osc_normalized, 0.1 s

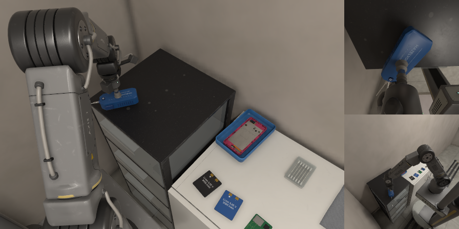R 384 355 939, 0 0 -100, 18 -98 0, 0. Base. Camera 94 -228 1611, 41 45 -79, 68 -73 -6

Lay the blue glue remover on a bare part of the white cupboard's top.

[0.032, -0.132, 0.020, 0.002, -0.001, -0.055, 1.00, 0.000, 0.000, 0.000]
